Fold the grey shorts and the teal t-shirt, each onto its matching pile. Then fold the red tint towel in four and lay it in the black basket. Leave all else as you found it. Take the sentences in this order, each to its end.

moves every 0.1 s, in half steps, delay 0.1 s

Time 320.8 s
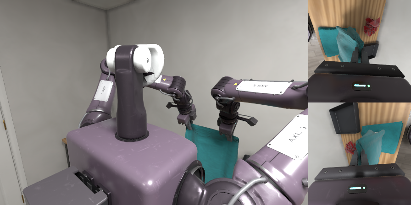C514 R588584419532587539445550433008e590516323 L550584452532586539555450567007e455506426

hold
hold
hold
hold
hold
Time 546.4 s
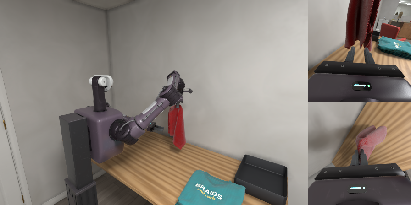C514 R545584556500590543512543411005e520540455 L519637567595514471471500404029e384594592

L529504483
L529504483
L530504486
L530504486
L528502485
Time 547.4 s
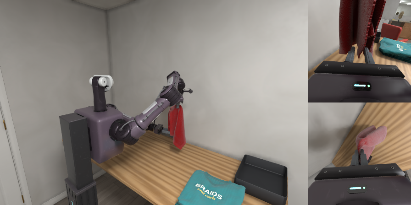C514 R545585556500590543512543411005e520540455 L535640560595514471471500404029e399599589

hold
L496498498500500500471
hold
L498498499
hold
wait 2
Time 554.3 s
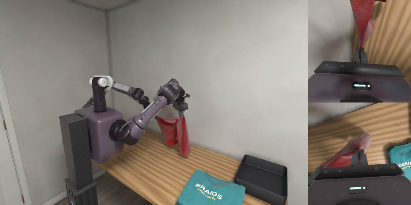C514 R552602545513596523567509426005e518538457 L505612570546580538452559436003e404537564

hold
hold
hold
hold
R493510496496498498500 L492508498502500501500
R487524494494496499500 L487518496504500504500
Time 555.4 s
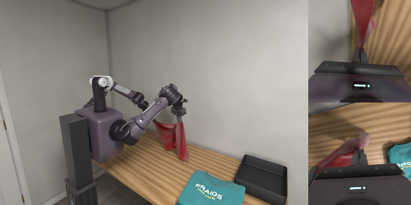C514 R548613543513598517571503429005e519540458 L501621567541581543448559438003e408538563

R465544503495494502500 L465532503498500504500
R461542507495496502500e515526523 L461528507
R457540510496496503500e516528526 L456530512498500504500
R456540512496496503500 L453530513498500504500
R453540513496496503500 L453528513496500503500
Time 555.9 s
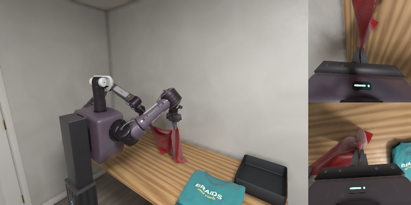C514 R539626544511599512574500432005e522545461 L491631568537582543446557438003e406539566

R454540511496498503500 L456528512
R457538510496498503500 L459528511499502502500
R459538511496498503500 L459530511498502504500
R461540512 L459532511
R461540512497500501500 L458532513499500502500
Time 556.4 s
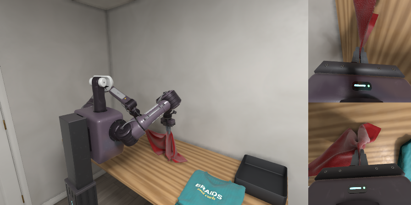C514 R527638547508599509575500434005e523549468 L480639572536584540444554437003e399542572

R459538511 L458532513497500501500
R456538512498498504500 L458532513497500501500
R458538513498498504500 L458530513499500502500
R460538513497500501500 L461530512498500504500e475526523
R461538512497500501500 L461532512e469540531
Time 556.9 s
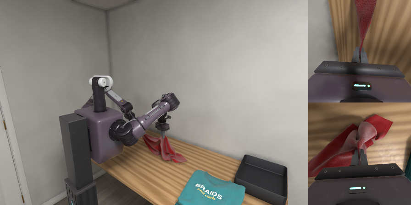C514 R516649551506600507575500434005e522554476 L469648575535585539444553436003e391546577

R460538513 L460530513499500502500e461548534
R460538513499500502500 L458530513499500502500e454550533
R460538513498500504500 L460528513499500502500e454550529
R461538512 L461526512499500502500e453552523
R461538512 L461526512499500502500e448552519
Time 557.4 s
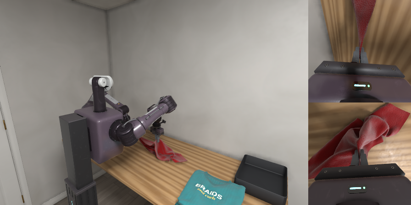C514 R505660555504600505575500434005e520560485 L458657579533586538443550435003e380559586

R460538513 L462528514499500502500e446552513
R462536514497498501500 L462526514e446554509
R462536514 L462526513499500502500e442550504
R462538514 L462526513e438548498
R461540512 L462526513499500502500e441546493
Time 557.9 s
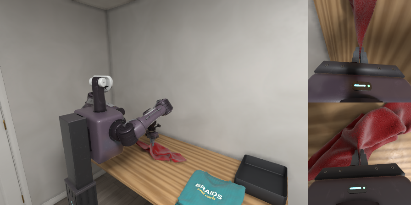C514 R494671560503600503575500434005e515567495 L447665584532587537443549434003e364573588

R462538513499500502500 L462524513499500502500e443546489
R462536513 L462524513499500502500e442540482
R470528510 L470520512
R479520505 L479512507
R490510502 L491504500499500502500
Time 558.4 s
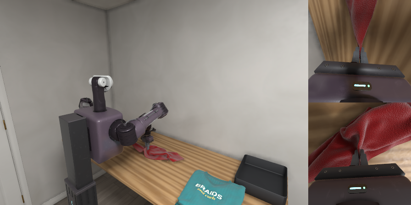C514 R484682564503600502575500434005e508575502 L437672588532588536442548434003e348584585

L497502496
hold
hold
hold
hold
R502498496 L502496496
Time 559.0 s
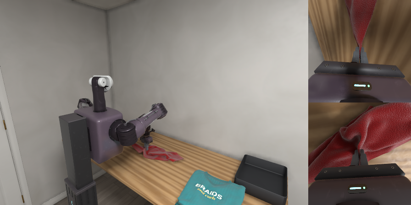C514 R482683564502600503575500434005e508576503 L435673588531588536442547434003e346585584

R504498496
hold
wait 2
R499500497500500500539
hold
hold
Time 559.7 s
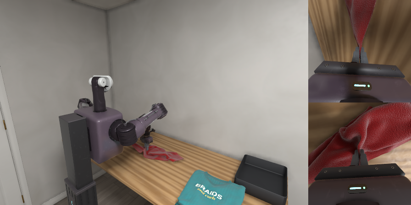C514 R483683564502600503575500434005e508576503 L435673588531588536442547434003e346585584

hold
hold
hold
hold
hold
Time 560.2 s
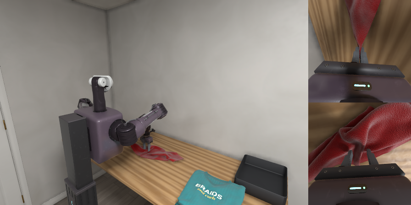C514 R483683564502600502575500434044e508576503 L435673588531588536442547434003e346585584

R499498497500500500470
hold
hold
hold
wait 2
R502498496500500500527
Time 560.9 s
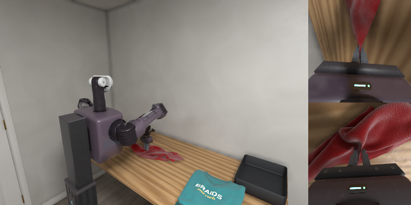C514 R483683564502600502575500434014e508576503 L435673588531588536442547434003e346585584

hold
hold
hold
hold
hold
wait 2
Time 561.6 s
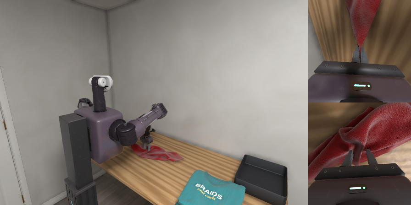C514 R483683564502600502575500434041e508576503 L435673588531588536442547434003e346585584

R500496496500500500505
R504476493
R507452490500500500503
R512430486
R516418481502500501500e513448470
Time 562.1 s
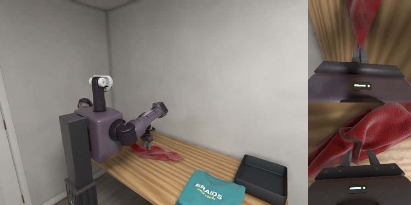C514 R484678563503600502575499434049e509573501 L435673588531588536442547434003e346585584

R520434483505496498500 L504494497503502499500
R520458483507490495500 L504486500504502497500
R520472483510486494500 L509472504504500496500
R521474484513484493500 L515460510504500496500
R521478484513484493500 L521444513506500496500
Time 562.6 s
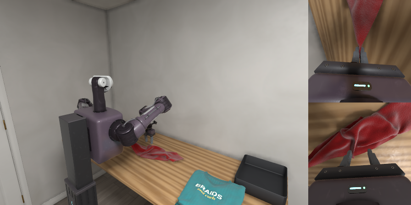C514 R489663559505600508579501439049e514561492 L437670589533587538443550435003e345585583

R524480483513484493500 L524432514506500496500
R524482483514484494500 L528422516507500495500
R521482484514484494500 L530416517507500495500e514468503
R519484485513484493500 L531410518506502496500e519462503
R520486487513484493500 L530406521506502496500e518462500
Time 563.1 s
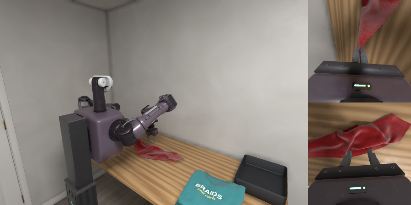C514 R495658556509597522588502453049e520557481 L443651594537583542446556438003e348579584

R519490489513484491500 L530406521507500495500
R515490492513486491500 L529406519507500495500
R510492494514484494500 L525410517507500495500
R506494496514484494500 L521414515507500495500e510464494
R504496500515484496500 L518418513507500495500e505460489
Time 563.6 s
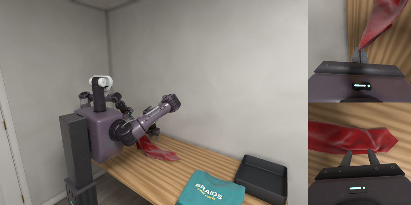C514 R500655554512593534594501466049e525555472 L451628600541579546447561441003e352570584

R501496503516484499500 L515422514508500493500e504466488
R501496503518484500500 L513424513508500493500e502466487
R498496504518484500500e524524465 L513424511508500493500e503464486
R498496504518484500500e529538461 L513424511508500493500e502462483
R500498504518484500500 L513424511508500493500e503464481
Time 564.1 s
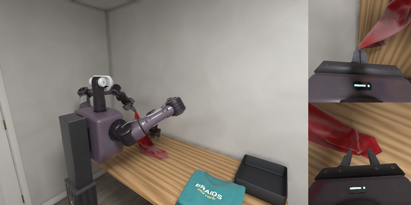C514 R500654555506586551598503483049e530558463 L455604605545573552452569446003e352559580

R500498504519484503500 L512422508508500493500
R498498504519482503500e521538459 L511422510508500493500
R500496504518482500500e521548457 L511422510508500493500
R500496504518484500500 L509424509508500493500
R500496504519484503500 L509422509510500494500
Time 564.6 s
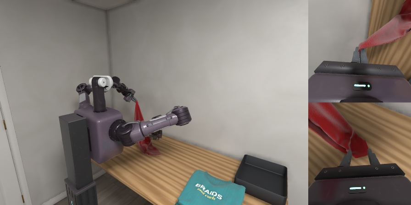C514 R500654557496575565600506500049e536569451 L459583608550566556456575451003e353552576

R498496504517482502500e510538467 L509422509508500493500
R500496504518482500500 L510422507508500493500
R500498504520484501500e506536474 L509422509508500493500
R500496504520484501500 L509422509508500493500
R498496504517484502500 L507422508508500493500e514474485
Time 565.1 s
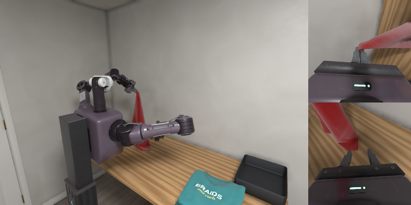C514 R500653559484563576598506517049e539578442 L462562611553559561461581456003e356546573

R498496504517484502500 L507422508508500493500e516474481
R496498503518482500500 L507422508508500493500
R498496504520482501500e502530487 L509422509509500491500
R498496504517484502500 L509424509509500491500
R499496502513488500500 L506438505507500495500
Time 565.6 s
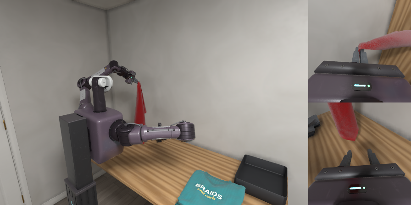C514 R500652560470549582594502534049e540585437 L464540615557551564466586462003e360539568

R498496499511492501500 L503456504504500496500
R498498499506496501500 L499476502
L498492499503500499500
hold
hold
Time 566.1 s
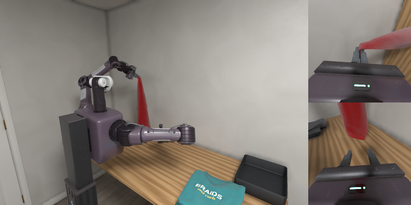C514 R500652561464542583592500540049e540587437 L466530616558547566468588465003e363536566

hold
hold
hold
R496498498
hold
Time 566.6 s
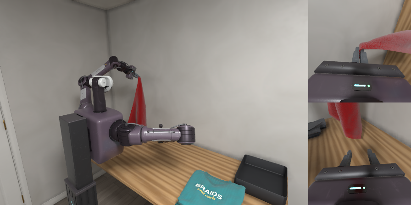C514 R500652561464542583592500540049e540587437 L466531616558547566468588465003e363536566

hold
R498500499
hold
hold
hold
